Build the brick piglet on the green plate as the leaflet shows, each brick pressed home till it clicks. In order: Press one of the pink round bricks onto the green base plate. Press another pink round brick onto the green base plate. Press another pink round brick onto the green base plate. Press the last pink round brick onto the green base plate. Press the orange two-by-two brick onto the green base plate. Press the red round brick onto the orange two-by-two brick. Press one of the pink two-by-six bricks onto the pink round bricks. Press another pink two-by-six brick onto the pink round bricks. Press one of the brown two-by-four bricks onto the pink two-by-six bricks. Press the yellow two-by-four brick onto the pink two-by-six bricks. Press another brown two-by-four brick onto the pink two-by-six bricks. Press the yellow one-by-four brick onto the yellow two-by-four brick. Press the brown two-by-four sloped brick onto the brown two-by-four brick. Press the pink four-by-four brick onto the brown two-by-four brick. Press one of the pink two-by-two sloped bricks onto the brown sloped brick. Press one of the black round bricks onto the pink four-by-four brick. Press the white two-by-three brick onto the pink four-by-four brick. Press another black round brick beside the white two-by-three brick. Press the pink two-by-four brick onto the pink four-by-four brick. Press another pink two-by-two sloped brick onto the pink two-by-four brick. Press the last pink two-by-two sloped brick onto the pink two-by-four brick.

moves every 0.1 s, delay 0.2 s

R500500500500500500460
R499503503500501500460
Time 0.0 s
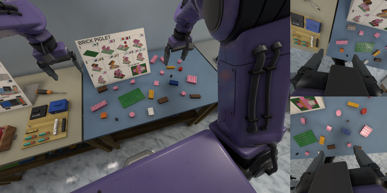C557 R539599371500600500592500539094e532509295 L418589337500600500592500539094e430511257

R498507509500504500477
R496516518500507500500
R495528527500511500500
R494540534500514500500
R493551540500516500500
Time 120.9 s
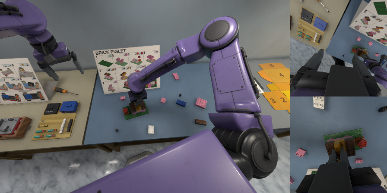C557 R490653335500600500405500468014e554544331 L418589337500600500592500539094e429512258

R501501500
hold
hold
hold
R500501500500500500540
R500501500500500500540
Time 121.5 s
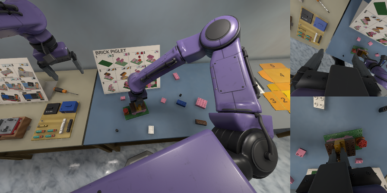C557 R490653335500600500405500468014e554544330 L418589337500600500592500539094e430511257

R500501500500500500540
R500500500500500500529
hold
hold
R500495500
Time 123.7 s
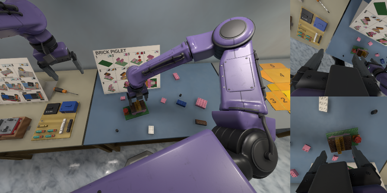C557 R490642334500600500405500468082e565549331 L418589337500600500592500539094e430511257

hold
hold
hold
R508498498500501500500
R518496496500503500500
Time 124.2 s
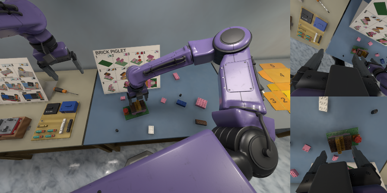C557 R490642335500600500405500468082e566551331 L418589337500600500592500539094e430511257

R534496492500505500500
R549498488500507500500
R563502485500509500500e563505480
R574506483500511500500
R580510481500512500500
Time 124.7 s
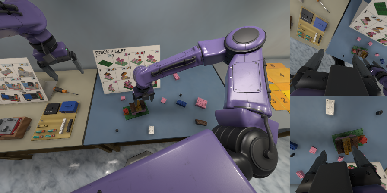C557 R503641332500600500403500474082e579550328 L418589337500600500592500539094e430511257

R583512480500513500500
R583514479499513500500
R582515478499513500500
R581517477499512499500
R581519477499512499500e557586378
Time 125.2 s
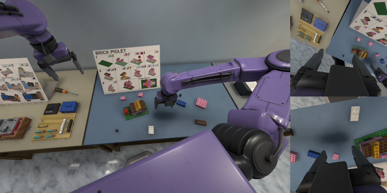C557 R533646326499600500400499490082e611562308 L418589337500600500592500539094e430512257

R581520477500512499500
R583522478500513498500
R585523479500513498500
R584525479499513498500
R577525480499511498500e489497419
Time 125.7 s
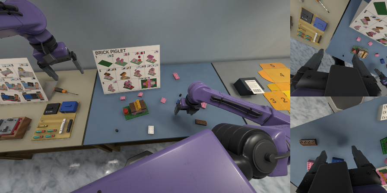C557 R562652318498600500400498506082e625589262 L418589337500600500592500539094e429512257

R567524483499510498500e494481445
R551521487500507498500e499473470
R536517492500505498500e503474486
Re503482496
R510506498
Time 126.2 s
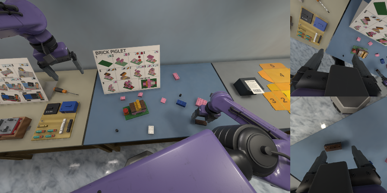C557 R586661313499600500402499518082e623585240 L418589337500600500592500539094e430512257

R504502499
hold
hold
hold
R500509500
R499517501
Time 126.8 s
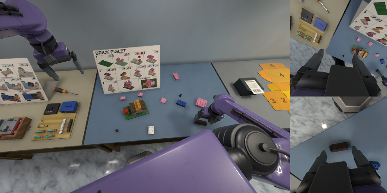C557 R588663312500600500402500519082e624583240 L418589337500600500592500539094e430512257

R499521501
R499519501
R500512500
hold
R500502500
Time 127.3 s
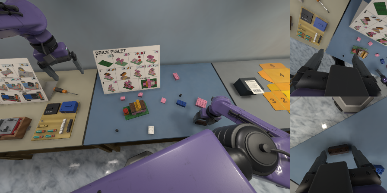C557 R588669312500600500402500519082e624584243 L418589337500600500592500539094e430512257

hold
hold
R500500500501500500460
R500500500501500500460
R500500500500500500460
R500500499500500500490
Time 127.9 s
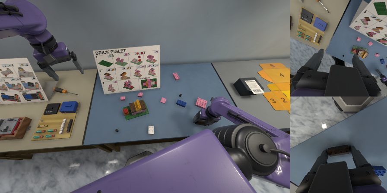C557 R588669312500600500402500519062e624584243 L418589337500600500592500539094e430512257

R500498500500500500490
R500491500500500500490
R498481501e499498494
R491470502500503500500
R480462505500507500500
R463462510500513500500
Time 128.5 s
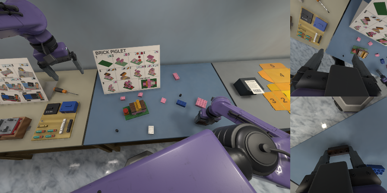C557 R588666312500600500402500519062e624583241 L418589337500600500592500539094e430512257

R447467514500517500500
R435473518499521500500
R429477519500523500500
R427480519500524500500
R426482519500525501500
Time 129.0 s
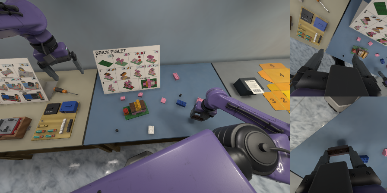C557 R572654317500600500407500537062e627580260 L418589337500600500592500539094e430512257

R426483519500525501500
R426484520500526501500
R426485520500526501500
R425487521500526501500
R425488520500525501500
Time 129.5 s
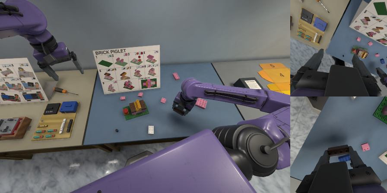C557 R545647324501600500423500564062e619571298 L418589337500600500592500539094e430511257

R424489520500525501500
R424491520500525501500
R425494520500525501500
R431499519501523501500e432486536
R441504516501520501500e439496527
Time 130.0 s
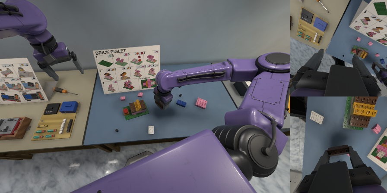C557 R518643331501600500447501585062e593559323 L418589337500600500592500539094e430511257

R455509512501515501500
R469510509500511501500
R483509506
hold
R497502502
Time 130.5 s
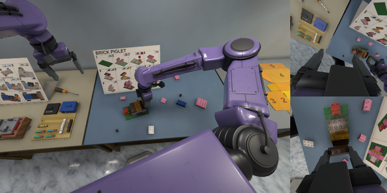C557 R499645336501600500467500594062e575559331 L418589337500600500592500539094e430512257

hold
hold
hold
R500506500
R500512500
R498516499
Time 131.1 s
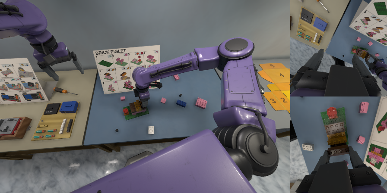C557 R497646337500600500469500595062e574559331 L418589337500600500592500539094e430512257

R497516499
R497514499
R498512500
R499514500
R500516500
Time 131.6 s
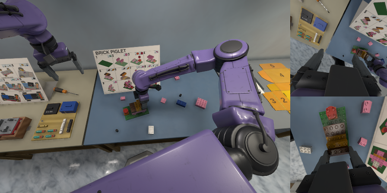C557 R496652337501600500469500595062e572561332 L418589337500600500592500539094e430512257

R501516500
R501517499500500500500
R501516499
R501514499
R501508499e502506500
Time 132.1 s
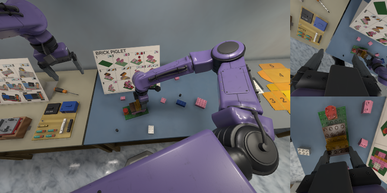C557 R496654338500600500469500595062e571562333 L418589337500600500592500539094e429512258

R501502499
R501501500
hold
R501501500
hold
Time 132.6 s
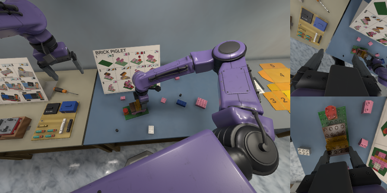C557 R496653337500600500469500595062e572562332 L418589337500600500592500539094e430511257

hold
hold
R501501500500500500520
hold
hold
hold
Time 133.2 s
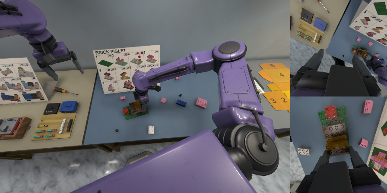C557 R496653337500600500469500595082e572562332 L418589337500600500592500539094e430511257

R500495499
R500487499
R508478500500498500500
R522473502500495500500
R542476505500491500500e547494483
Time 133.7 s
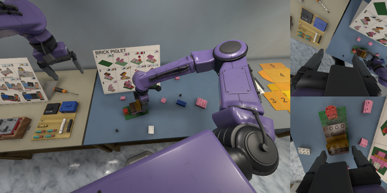C557 R497651337500600500468500595082e573561332 L418589337500600500592500539094e430511257

R560484506500488500500e561502475
R572494507500485500500e572510466
R579501508500484500500e573515458
R581506507500483499500e569521452
R582509507500483499500e564523446
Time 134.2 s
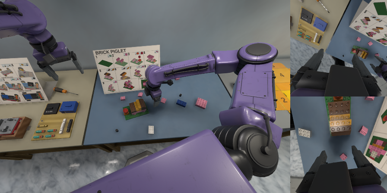C557 R517645339499600501455499589082e594561323 L418589337500600500592500539094e430512257

R582511507500483499500
R583512507500483499500
R583514507500483499500
R583514507500482499500
R582516507500482499500
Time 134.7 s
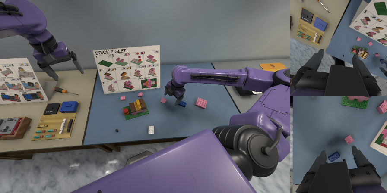C557 R547649342499600501437499577082e617570301 L418589337500600500592500539094e430512257

R582517508500483499500
R582518507500483499500
R582520507500483499500
R577520507500484499500
R569521506500486499500
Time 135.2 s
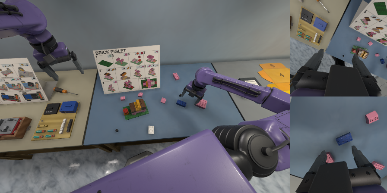C557 R577655345499600500421499561082e625577280 L418589337500600500592500539094e430512257

R555519505500489499500
R539517503500492499500
R525513502500495499500
hold
hold
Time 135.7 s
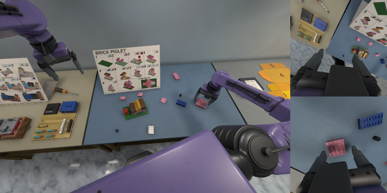C557 R597662347500600500413500549082e626580273 L418589337500600500592500539094e430512257

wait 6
R499500500
hold
hold
R498509500500499500500
R497517500
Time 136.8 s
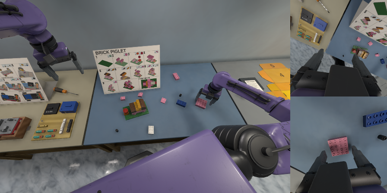C557 R599663347500600500412500548082e627580273 L418589337500600500592500539094e430512257

R497521500
R498519500
hold
R500506500
hold
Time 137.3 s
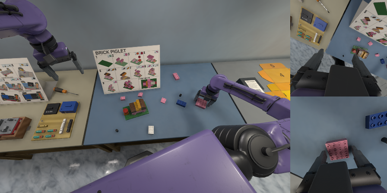C557 R598669348500600500412500547082e626579277 L418589337500600500592500539094e430511257

hold
hold
R500500500500500500460
R500500500500500500460
R500500500500500500460
R500500500500500500490
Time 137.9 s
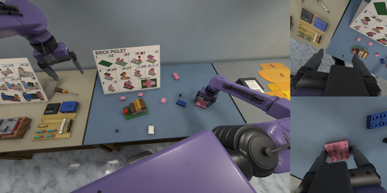C557 R598669348500600500412500547068e626579277 L418589337500600500592500539094e430511257

R500498500500500500490
R500490500500500500490
R498481499
R489469498500502500500
R476462496500504500500
R456461494500508500500
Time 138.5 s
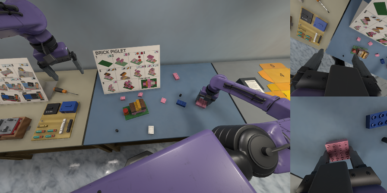C557 R597666347500600500412500547062e626579275 L418589337500600500592500539094e430512257

R439466492500511500500
R426471491500514500500
R420476490500515500500
R417478489499515501500
R416480488499515501500
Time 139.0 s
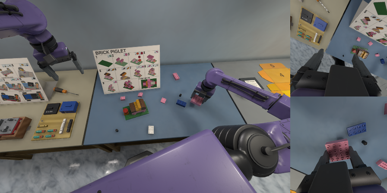C557 R579653345500600501418500558062e625576280 L418589337500600500592500539094e430512257

R415481488499516501500
R415482488500516501500
R415483488500516501500
R415484488500516501500
R415485488500516501500
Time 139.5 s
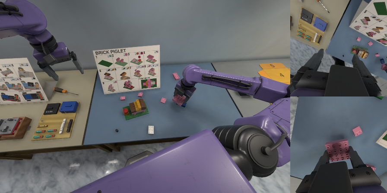C557 R548646341500600500431500573062e616569302 L418589337500600500592500539094e430511257

R414487488500516500500e433474560
R414491488500516500500
R413496489500516501500
R413501489500516501500e416488540
R414505489500516501500
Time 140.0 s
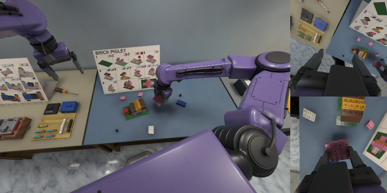C557 R517641337501600500447500585062e592559324 L418589337500600500592500539094e430511257

R422508490500515501500
R432510490500513502500
R449511493500510502500
R464511495e466508505
R480508499500504501500
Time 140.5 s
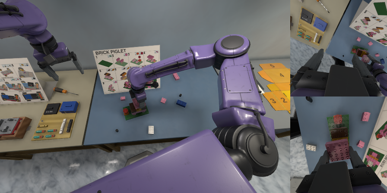C557 R488644333501600500464500593062e563557333 L418589337500600500592500539094e430512257

R490505500
hold
hold
hold
hold
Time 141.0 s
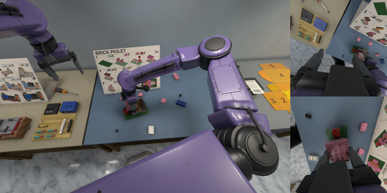C557 R481646332500600500469500595062e558559334 L418589337500600500592500539094e430512257

R501506500
R502512501
R503516501
R503516501
R503513501
R502512501
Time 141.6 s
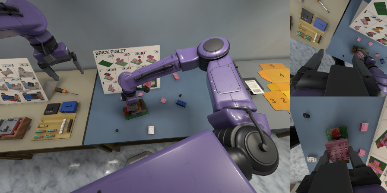C557 R481650332500600500469500595062e558561334 L418589337500600500592500539094e430512257

R501515500
R500519500
R500520499
R500522500e498514501
hold
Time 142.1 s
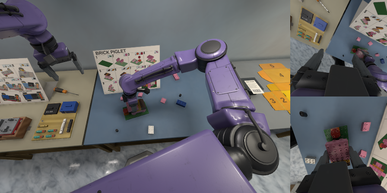C557 R481653333500600500469500595062e557562335 L418589337500600500592500539094e429512258

R501521500500500500500
R501514500
R501507500
R501505500
hold
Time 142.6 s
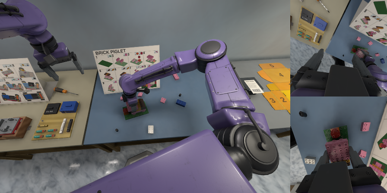C557 R481652333500600501469499595062e557562335 L418589337500600500592500539094e429512258

hold
hold
hold
hold
R500502500
R500499500
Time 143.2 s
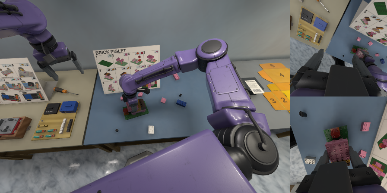C557 R482652333500600501469499595062e558562334 L418589337500600500592500539094e430512257

R501498499
hold
R501499499
R501501499
hold
hold
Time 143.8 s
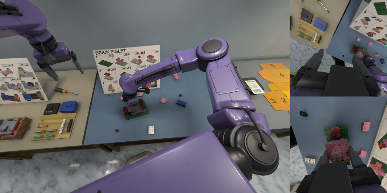C557 R482652332500600500469500595062e558561334 L418589337500600500592500539094e430511257

R500502500
R500503500
R500511499
R500519499e496512501
R500522499e496514501
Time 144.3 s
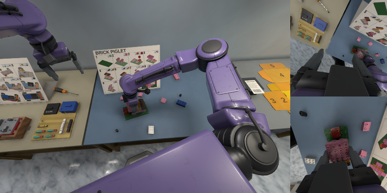C557 R482653332500600500469500595062e558562334 L418589337500600500592500539094e430512257

R500523499e497514501
Re497514501
R501519500
R501511500
R501503500
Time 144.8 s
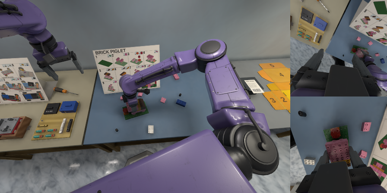C557 R481653333500600501468499595062e557563335 L418588337500600501592500539094e429512258

R501501500
hold
hold
hold
R501501499
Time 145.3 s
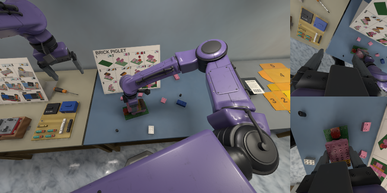C557 R482653332500600501469499595062e558562334 L418589337500600500592500539094e430511257

hold
R501501499499500500511
hold
hold
hold
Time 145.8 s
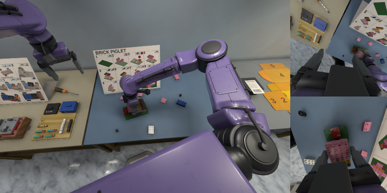C557 R482654332500600500469499595073e558563334 L418589337500600500592500539094e430511257

R499498500
R499490500
R498481501500498500500
R494475506500489500500
R489475513500479500500e498497500
R483480520500467500500e491505501
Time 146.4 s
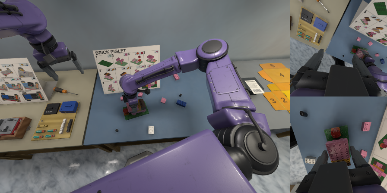C557 R482651332500600500468500595073e558560334 L418589337500600500592500539094e430511257

R478487525500458499500e487510501
R475492528500452500500e482513501
R474496530501450500500e478517501
R473500530500449500500e478519500
R474507529501449500500e474523500
